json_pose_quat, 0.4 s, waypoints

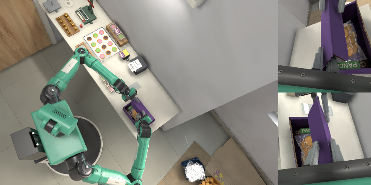R 590 -78 177, 31 66 -68, 86 10 49, 27. L 608 16 140, 44 -69 -58, -82 -4 -57, 8. Base. Camera 222 -253 1762, 25 19 -95, 89 -43 15
{"right": {"position": [0.590, -0.078, 0.177], "rotation": [0.077, -0.545, -0.738, -0.390], "gripper": 0.027}, "left": {"position": [0.608, 0.016, 0.140], "rotation": [0.053, 0.560, -0.689, 0.457], "gripper": 0.008}, "base": [0.000, 0.000, 0.000]}

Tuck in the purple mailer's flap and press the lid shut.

{"right": {"position": [0.590, -0.079, 0.176], "rotation": [0.077, -0.546, -0.738, -0.389], "gripper": 0.025}, "left": {"position": [0.607, 0.016, 0.140], "rotation": [0.055, 0.557, -0.692, 0.456], "gripper": 0.020}}
